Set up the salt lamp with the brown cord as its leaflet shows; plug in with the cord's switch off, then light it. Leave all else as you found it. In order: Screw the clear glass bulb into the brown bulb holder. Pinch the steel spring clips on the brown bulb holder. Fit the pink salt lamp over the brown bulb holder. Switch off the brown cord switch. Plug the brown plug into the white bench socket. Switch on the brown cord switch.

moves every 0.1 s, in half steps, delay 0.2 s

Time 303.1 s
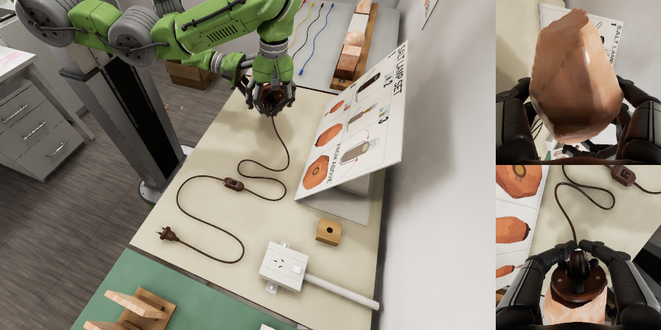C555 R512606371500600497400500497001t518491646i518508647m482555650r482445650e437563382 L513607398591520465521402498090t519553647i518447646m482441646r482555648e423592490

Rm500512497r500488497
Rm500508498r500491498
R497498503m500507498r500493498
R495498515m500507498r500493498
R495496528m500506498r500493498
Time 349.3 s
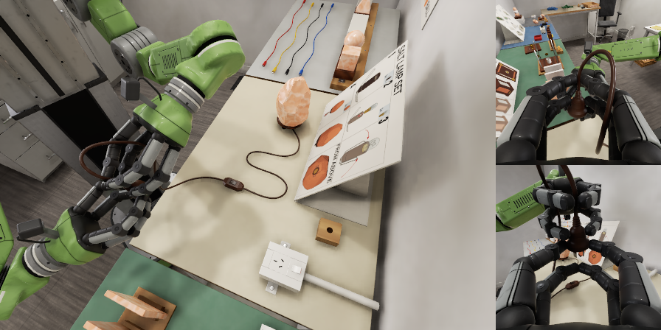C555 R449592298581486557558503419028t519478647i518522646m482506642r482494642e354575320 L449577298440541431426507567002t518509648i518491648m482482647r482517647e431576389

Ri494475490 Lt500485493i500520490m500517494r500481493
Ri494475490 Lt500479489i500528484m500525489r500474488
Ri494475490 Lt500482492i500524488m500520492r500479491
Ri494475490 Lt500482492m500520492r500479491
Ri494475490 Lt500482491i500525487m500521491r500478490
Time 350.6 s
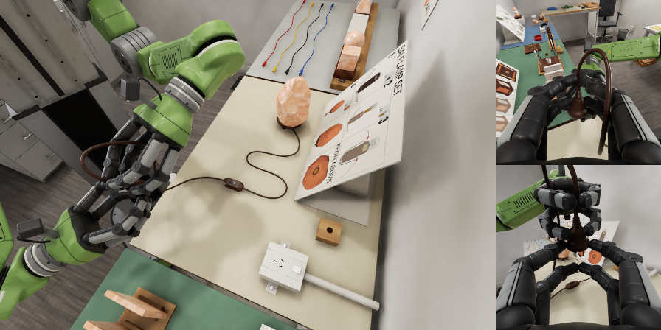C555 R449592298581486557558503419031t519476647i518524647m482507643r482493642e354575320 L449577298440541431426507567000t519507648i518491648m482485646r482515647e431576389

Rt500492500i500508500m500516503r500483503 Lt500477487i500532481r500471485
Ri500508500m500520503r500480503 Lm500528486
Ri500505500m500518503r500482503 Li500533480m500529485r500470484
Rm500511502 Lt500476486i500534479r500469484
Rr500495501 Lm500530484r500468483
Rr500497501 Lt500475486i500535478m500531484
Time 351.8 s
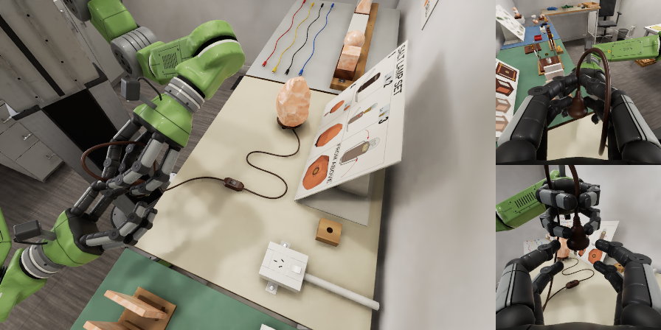C555 R447592297581486557558503419049t519468647i518532646m482531647r482468646e354575320 L449577298440541431426507567000t519507647i518491648m482485646r482515647e431576389

R428504451 Lt500472482i500539473r500463478
R426504450 Li500540472m500536479
R438502459 Lt500471482m500537478r500462477
R455502470 Li500541471r500462476
R474500483 Lt500470481i500542470m500538477r500461475
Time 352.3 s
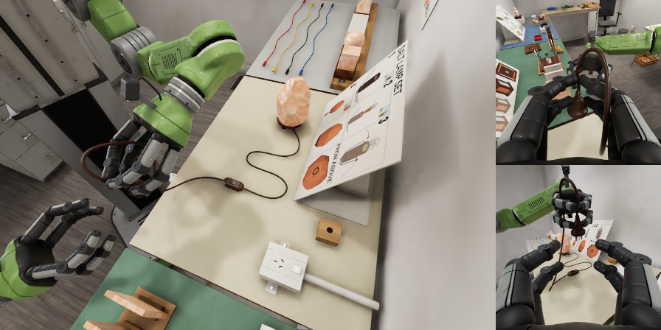C555 R430593285581486557558503418049t519467647i518532646m482532647r482468647e351575316 L449577297440541431426507567000t519507647i518492648m482485646r482515647e431576389

R489498494 Lr500461476
hold
hold
L501498503499498502500
L511502499496488507500
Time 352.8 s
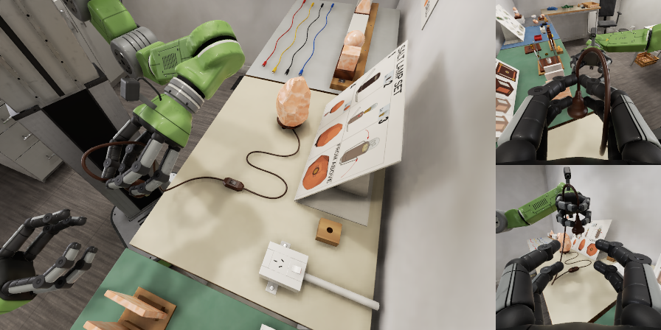C555 R426594281581486557558503419049t519467647i518532646m482532647r482468647e351574313 L449577297440541431426507567000t519506647i518492648m482485646r482515646e431576389

L520506498492478516500
L531510495487466525500
L540514494484456530500
L545518492482448530500
L550520489481444527500
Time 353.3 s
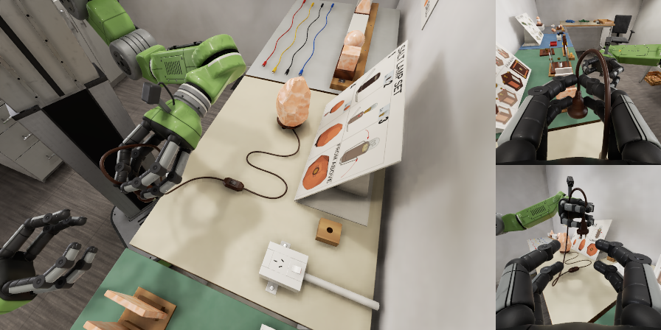C555 R426594281581486557558503419049t519467647i518532646m482532647r482468646e351574313 L454579296450528418414499552000t519506647i518492648m482485646r482515646e428579392

L555524486480442523500
L559528486481440519500
L564534485483438513500
L567538482485436508500t500474483i500539471
L569544481489434503500
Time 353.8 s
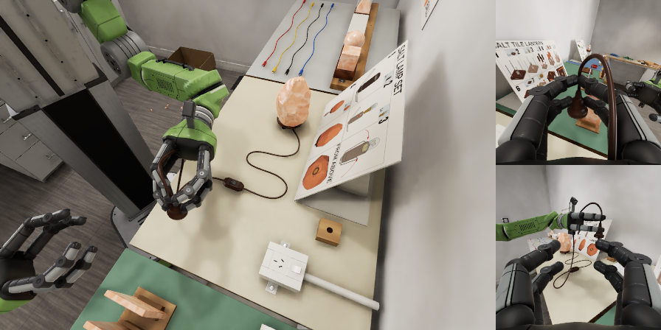C555 R426593281581486557558503419049t519467647i518532646m482532647r482468647e351574313 L470584291494505400402484505000t519503646i518493647m482485646r482515646e416584402

L572548479494434500500
L574554480499432496500
L573558478504432493500i500540471
L571562477508434494500
L567558476513436494500
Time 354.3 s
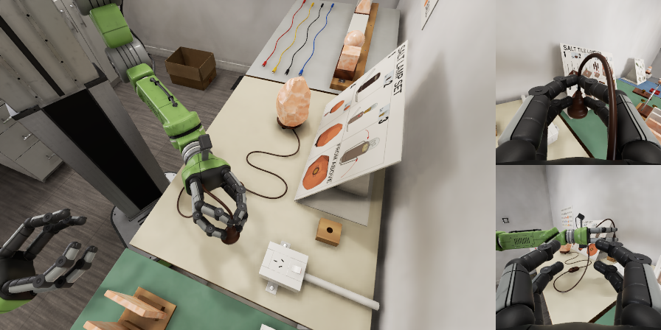C555 R426593281581486557558503419049t519467647i518532646m482532647r482468646e351574313 L492597286550498414415483451000t519503646i518493647m482485646r482515646e415589403

L560556478516440495500
L553550480518444495500
L539538485516456497500
L525524489511470499500
L512512496506484502500
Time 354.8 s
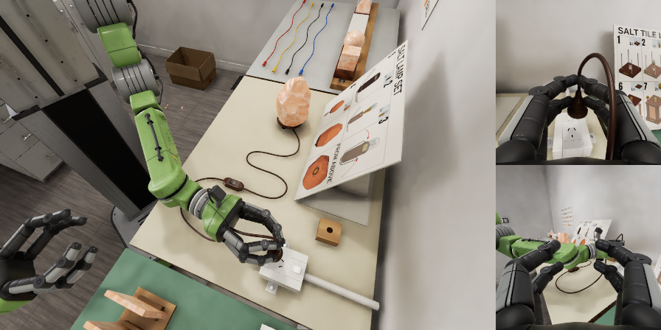C555 R426594281581486557558503419049t519467647i518532646m482532647r482468647e351574313 L510612281587502452452495413000t519503646i518493647m482485646r482515646e425591383

L504502499504494501500
hold
hold
L499498502
hold
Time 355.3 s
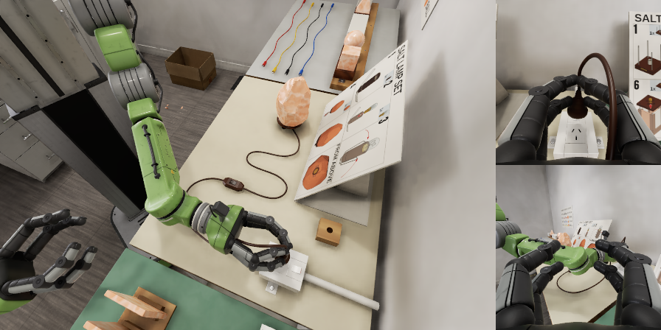C555 R426593281581486557558503419049t519467647i518532646m482532647r482468647e351574313 L513615280592504461461499408000t519503646i518493647m482485646r482515646e427589373

hold
hold
hold
hold
hold
L499510504
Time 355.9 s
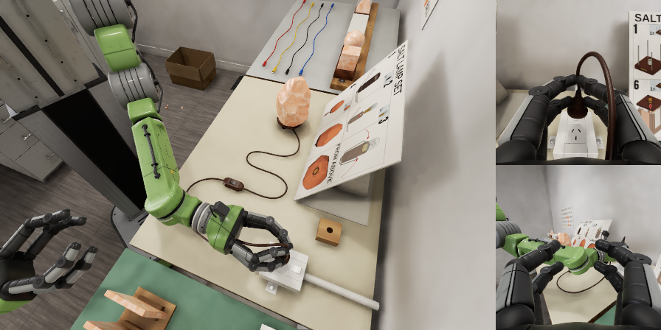C555 R426594281581486557558503419049t519467647i518532646m482532647r482468647e351574313 L513615280592505461461499408000t519503645i518492648m482485646r482515646e427589373

L499522504497500501500
L499528502496498501500
L499528502
L499524504
L499520504
hold
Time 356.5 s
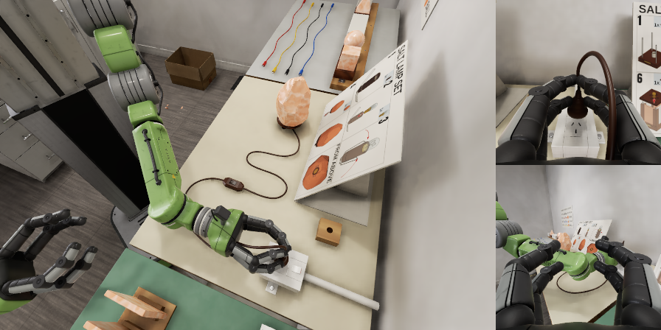C555 R426594281581486557558503419049t519467647i518532646m482532647r482468647e351574313 L512620280592504462462498408000t519502645i518492648m482485646r482515646e428588371

hold
hold
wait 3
L501498503
hold
hold
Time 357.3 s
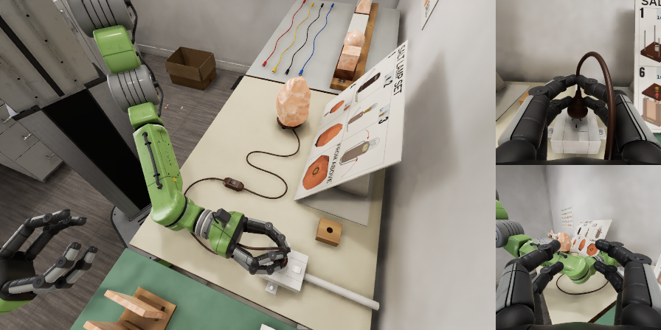C555 R426594281581486557558503419049t519467647i518532646m482532647r482468647e351574313 L512623280592504462462498408000t519502645i518492648m482485646r482515646e429588370

hold
L499504504
L499508504
L499510502
L499510502
hold
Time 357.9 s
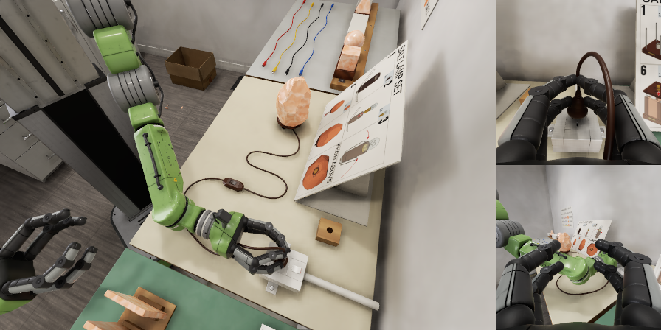C555 R426594281581486557558503419049t519467647i518532646m482532647r482468647e351574313 L513624281592504462462498408000t519502645i518492648m482485646r482515646e429587369

hold
hold
L499506502
L499514502
L499518502
L499518502
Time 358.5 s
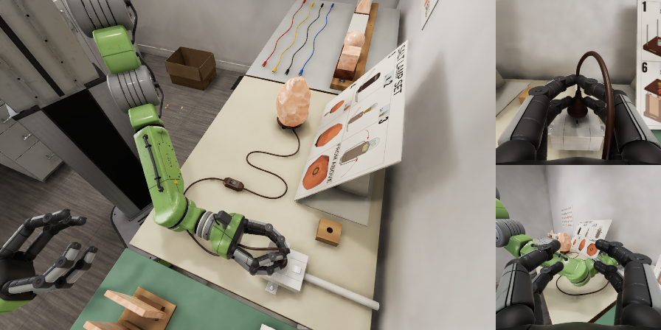C555 R426593281581486557558503419049t519467647i518532646m482532647r482468647e351574313 L512626281592504462462498408000t519502645i518492648m482485646r482515646e429587368

L499516502
L498522506
L501524504
hold
L501520504
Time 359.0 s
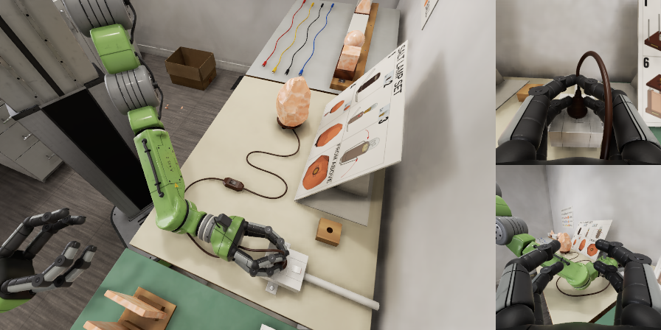C555 R425593282581486557558503419049t519467647i518532646m482532647r482468646e351574313 L512629280592503462462497408000t519502645i518492648m482485646r482515646e431585364

hold
hold
L501512504
L501504504
L501496504
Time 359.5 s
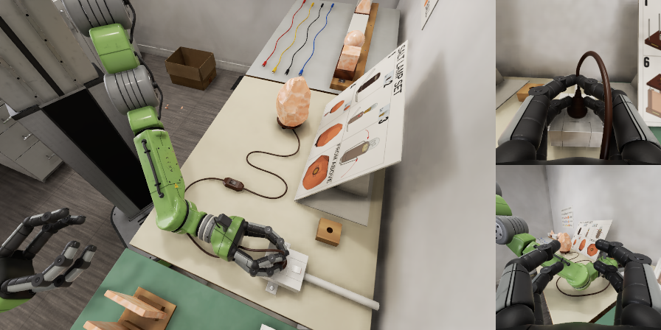C555 R425593282581486557558503419049t519467647i518532646m482532647r482468646e351574313 L512629280592503462462497408000t519502645i518492648m482485646r482514646e431585364

L499490504
L499490504
hold
L499490502
hold
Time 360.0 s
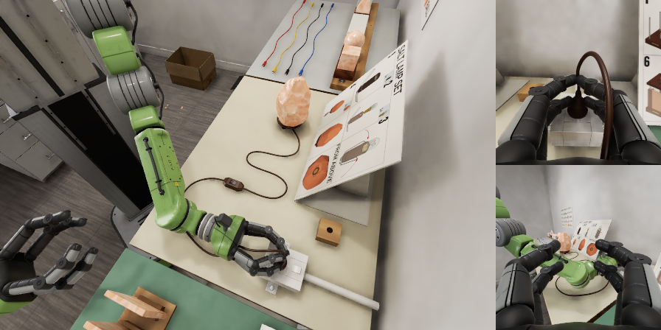C555 R426594281581486557558503419049t519467647i518532646m482532647r482468647e351574313 L513629280592505462462498408000t519502645i518492648m482485646r482515646e430587367

Li500540471m500537477r500462476
Lt500488491i500527482m500526486r500473485
Lt500512500i500499496m500502498r500498497
Lt500524502i500477499m500484501r500516500
Lt500530503i500473500m500481501r500519501
Lt500522501i500477501m500481501r500518501
R499500502 Lt500509500i500490500m500492500r500508500
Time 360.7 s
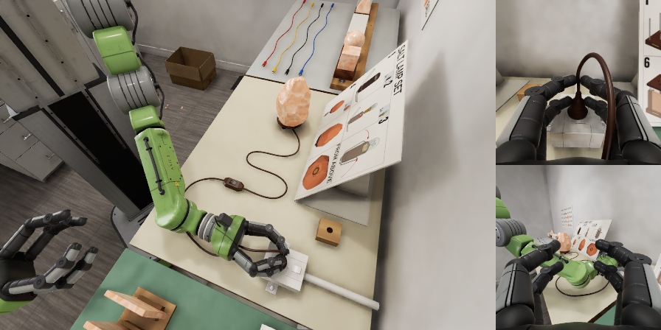C555 R426594281581486557558503419049t519467647i518532646m482532647r482468647e351574314 L513627280592504462462497408010t519514645i518488646m482482646r482518645e430586367

Li500498500m500498500r500502500
Lt500499500m500501500r500499500
L499500504t500499500
Lm500501500
hold
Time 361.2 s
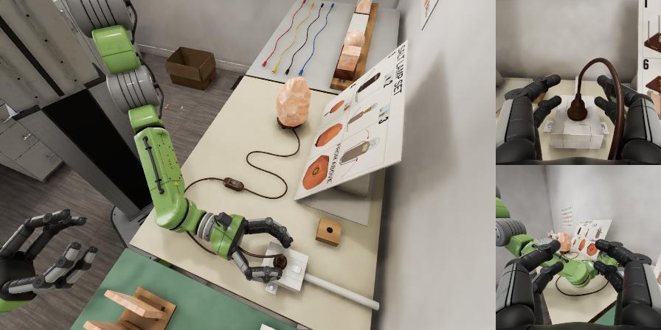C555 R426594281581486557558503419049t519467647i518532646m482532647r482468647e351574313 L513628280592504462462498408051t519534647i518467647m482466647r482534647e430586367

hold
L499500504
L494500504
L480500508
L463498515
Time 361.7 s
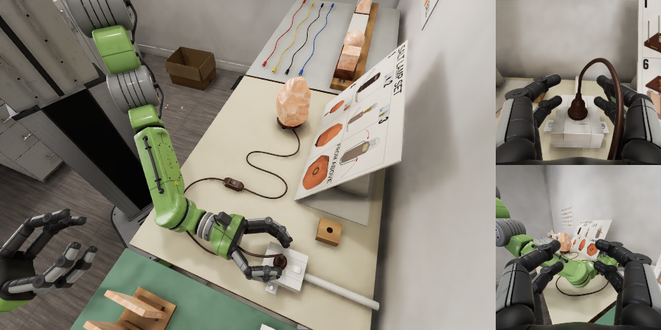C555 R426594281581486557558503419049t519467647i518532646m482532647r482468647e351574313 L512628281592504462462498408050t519533647i518467647m482467647r482533647e430587367

L446498522
L433498524
L425494524
L423486523
L435462519
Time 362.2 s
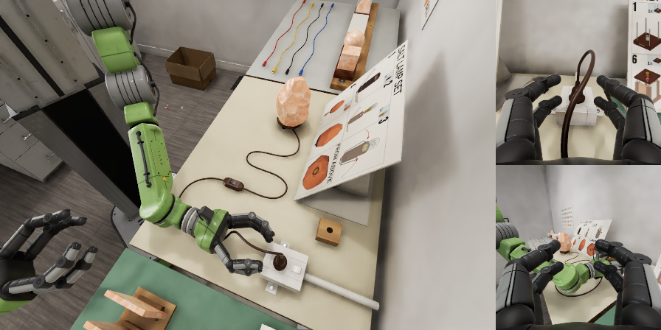C555 R426594281581486557558503419049t519467647i518532646m482532647r482468647e351574313 L501628284592505461462498408050t519533647i518467647m482467647r482533647e424590375

L453436516
L470416515501498503500
L482412522504498508500
L494428544513496523500
L500452570525494540500
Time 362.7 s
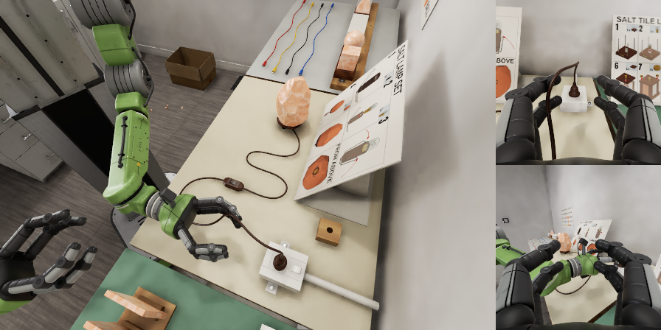C555 R426594281581486557558503419049t519467647i518532646m482532647r482468646e351574313 L486616289592506462462498408050t519533647i518467647m482467647r482533647e418593387

L502476583532494549500
L502494585535496554500
L504514583534496555500
L504528583533496555500
L505544582533496555500
